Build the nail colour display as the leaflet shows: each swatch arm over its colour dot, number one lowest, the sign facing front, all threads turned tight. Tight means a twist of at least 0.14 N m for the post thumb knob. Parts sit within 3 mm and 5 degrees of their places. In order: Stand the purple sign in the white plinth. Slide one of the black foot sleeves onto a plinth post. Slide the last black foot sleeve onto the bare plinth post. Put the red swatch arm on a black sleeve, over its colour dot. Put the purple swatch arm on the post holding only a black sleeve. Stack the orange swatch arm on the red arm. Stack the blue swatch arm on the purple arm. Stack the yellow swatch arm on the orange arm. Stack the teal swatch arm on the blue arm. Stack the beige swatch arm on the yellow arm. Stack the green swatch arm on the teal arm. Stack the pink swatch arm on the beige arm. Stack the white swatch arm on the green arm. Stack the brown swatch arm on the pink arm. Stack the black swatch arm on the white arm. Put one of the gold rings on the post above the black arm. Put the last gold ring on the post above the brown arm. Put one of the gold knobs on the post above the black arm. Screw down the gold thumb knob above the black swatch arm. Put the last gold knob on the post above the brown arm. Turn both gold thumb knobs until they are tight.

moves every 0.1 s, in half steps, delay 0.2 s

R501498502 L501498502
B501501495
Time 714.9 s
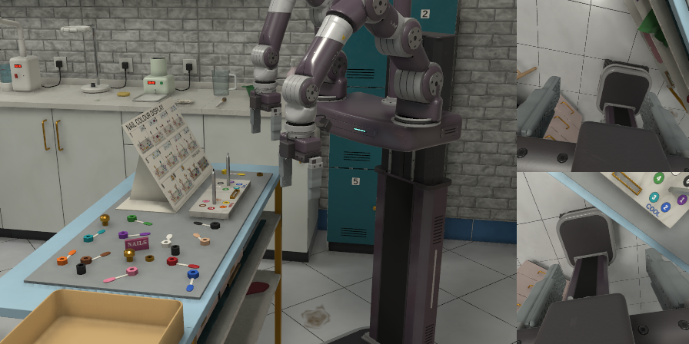C517 R507614706501600500445500583094e535496728 L526618592501600501444500583094e564513627

B504504482
B509508465
R501500498 B513511449
B516513438
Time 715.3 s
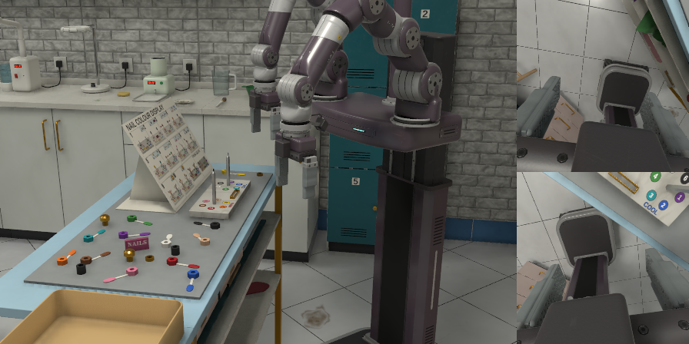C517 R507614709501600500449500586094e535496729 L519617594500600500448500586094e559514626

B517514433
B518514432
B516513438
B513511449
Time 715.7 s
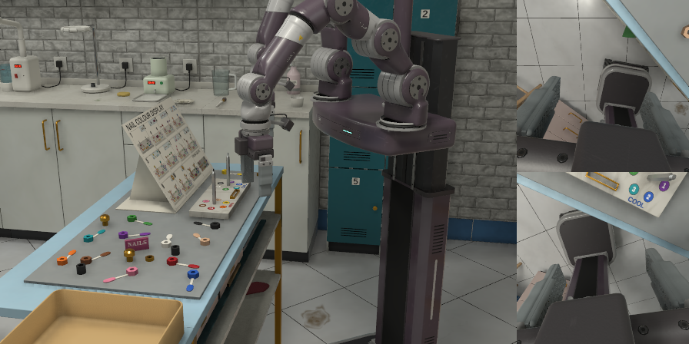C517 R504614716501600500466500594094e536497731 L494618601501600501466500594094e540514626

B509508463
B505504480
B502503488
B503506481
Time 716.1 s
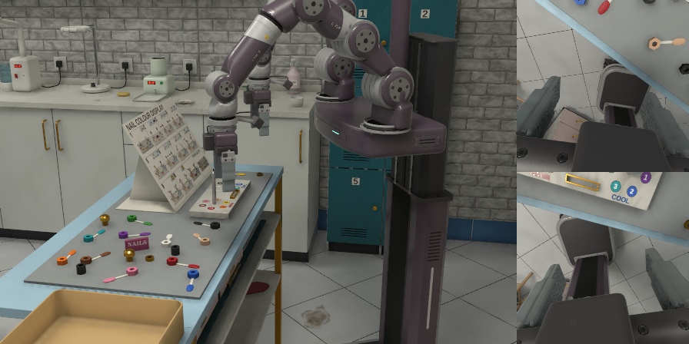C517 R503614721501600500477500597094e537496733 L481618607501600500476500597094e529513628

L502498501 B506511464
B509515448
B510518438
B511519433
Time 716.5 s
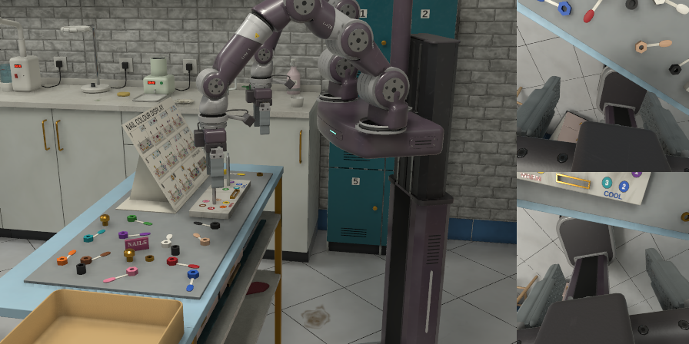C517 R505614725501600500486500599094e539497733 L472617614501600500486500599094e521514629

B511519432
B510518438
B508515449
B506510465
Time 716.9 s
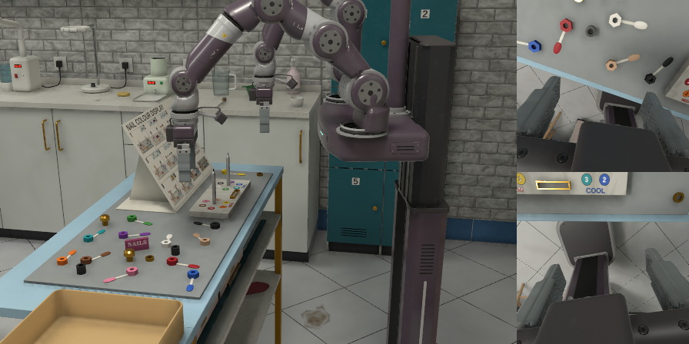C517 R508614731501600500505500600094e543496733 L454618629501600500505500600094e506514634

B503505482
B501504488
B501507479
B502512462
